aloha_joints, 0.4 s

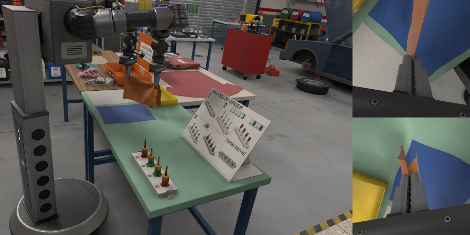R joints 103 29 -118 110 -66 3 -121, 490 -222 212, 0 0 -100, -94 -34 0, 2. L joints 100 -7 -110 101 -67 6 127, 422 -34 212, 1 0 -100, -94 -34 0, 2. Torso joints 843. Base. Camera -470 -1393 697, 64 65 -41, 74 -66 11
[1.750, -0.125, -1.922, 1.759, -1.171, 0.099, 2.218, 0.02, 1.790, 0.514, -2.052, 1.921, -1.160, 0.055, -2.114, 0.02, 0.843, 0.000, 0.000, 0.000]

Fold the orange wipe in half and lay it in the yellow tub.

[1.749, -0.127, -1.922, 1.757, -1.173, 0.100, 2.220, 0.02, 1.791, 0.519, -2.053, 1.928, -1.161, 0.051, -2.113, 0.00, 0.843, 0.000, 0.000, 0.019]
